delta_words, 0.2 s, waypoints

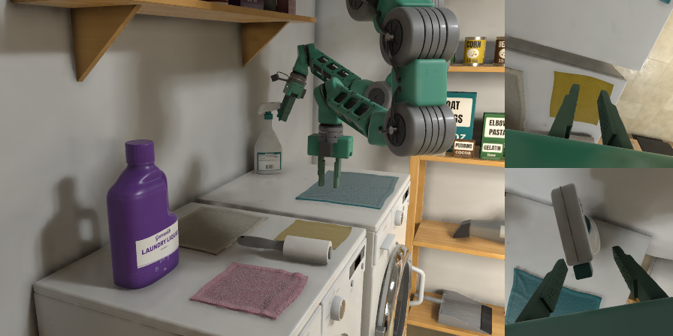R 108 259 1807, -37 93 -4, -11 0 99, 75. L 203 369 1258, 0 100 0, 90 0 -43, 30. Base. Camera 471, 0 24 97, 100 1 0

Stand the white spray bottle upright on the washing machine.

R left 36 down 3 near 5 tipaway 0 L right 0 tipaway 0 B500500500
